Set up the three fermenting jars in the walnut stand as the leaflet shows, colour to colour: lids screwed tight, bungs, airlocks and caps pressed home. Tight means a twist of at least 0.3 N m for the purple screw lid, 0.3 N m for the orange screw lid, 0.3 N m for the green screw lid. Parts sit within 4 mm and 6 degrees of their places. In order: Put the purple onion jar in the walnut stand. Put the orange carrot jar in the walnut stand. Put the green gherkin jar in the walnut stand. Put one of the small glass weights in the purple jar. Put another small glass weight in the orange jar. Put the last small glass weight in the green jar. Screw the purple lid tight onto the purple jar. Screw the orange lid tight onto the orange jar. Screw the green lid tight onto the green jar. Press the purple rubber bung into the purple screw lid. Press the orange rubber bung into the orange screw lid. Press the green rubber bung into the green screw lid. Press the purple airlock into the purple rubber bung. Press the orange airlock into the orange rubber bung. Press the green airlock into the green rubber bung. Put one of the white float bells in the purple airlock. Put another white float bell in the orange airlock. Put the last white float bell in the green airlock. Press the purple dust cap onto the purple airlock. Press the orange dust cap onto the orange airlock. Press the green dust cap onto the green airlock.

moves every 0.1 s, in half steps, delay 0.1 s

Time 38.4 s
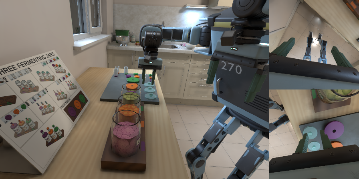C524 R523575429500600500400500504036e534516505 L566542345500600500464500593110e597487273

R527552538
R519538525
R511520511
hold
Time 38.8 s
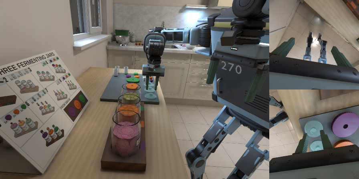C524 R527584435500600500400500504036e539518510 L566542345500600500464500593110e597487273

hold
hold
R498518500
R498536500
R500540498
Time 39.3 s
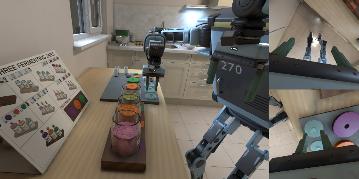C524 R527587435500600500400500504036e538520510 L566542345500600500464500593110e597487273

R500534498
R500520500
hold
hold
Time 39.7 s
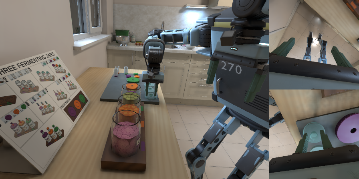C524 R527593435500600500400500504036e538522509 L566542345500600500464500593110e597487273

R500500500500500500465
hold
hold
hold
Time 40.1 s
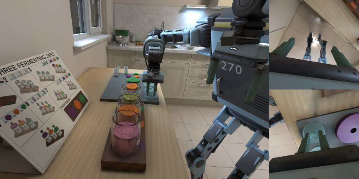C524 R527593435500600500400500504023e538522509 L566542345500600500464500593110e597487273

hold
hold
R498476498
R497448492
R493426479e484470486
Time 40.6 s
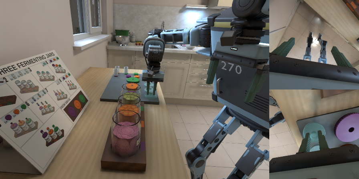C524 R527587434500600500400500504023e538520509 L566542345500600500464500593110e597487273

R489414462e470464468
R483412445
R478420433
R475430424
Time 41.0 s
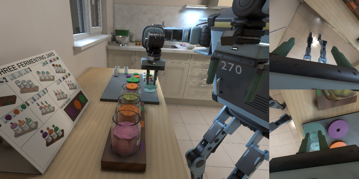C524 R523569423500600500400500504023e530513499 L566542345500600500464500593110e597487273

R472438418
R471448412
R470456405
R468466401
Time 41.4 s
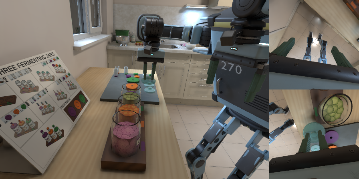C524 R517557403501600500400501504023e520509480 L566542345500600500464500593110e597487273

R466474401e476478400
R466482399
R466488399500500502500
R467496397
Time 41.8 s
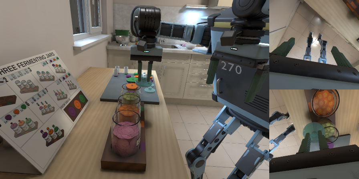C524 R509552381501600501400501504023e516505457 L566542345500600500464500593110e597487273

R465504397
R465510397
R464514399
R466518403e528500393
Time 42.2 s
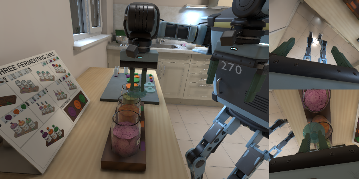C524 R502554358501600501400501504023e519506432 L566542345500600500464500593110e597487273

R469520411e535502400
R473518428e537504412
R480516447
R487508472
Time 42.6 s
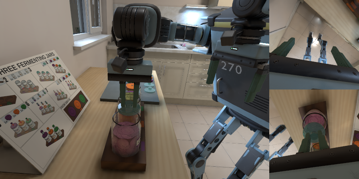C524 R497558342501600500400501504023e527506413 L566542345500600500464500593110e597487273

hold
hold
hold
R500522500
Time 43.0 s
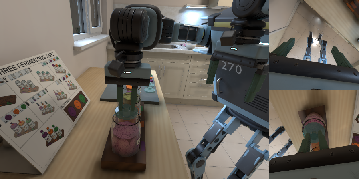C524 R496558341500600500400500504023e528507411 L566542345500600500464500593110e597487273

R500544500
R500554502
R500550500
R500544500
